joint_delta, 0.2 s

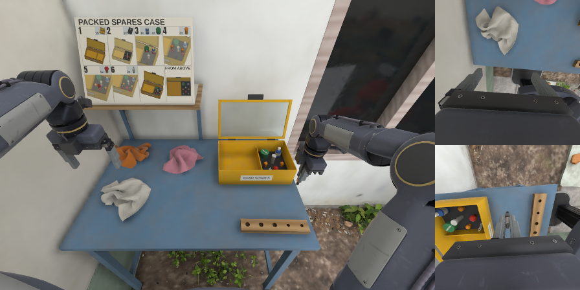R joints -3 26 -14 87 -15 65 86, 491 -311 162, 0 0 -100, -100 -1 0, 9. L joints -9 7 -15 83 -18 89 -6, 411 344 313, 0 0 -100, 1 -100 0, 110. Torso joints 475. Base. Head 0 41. Camera 56 0 697, 75 0 -66, 0 -100 0

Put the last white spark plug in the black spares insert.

R503549505414512536493497 B500500500
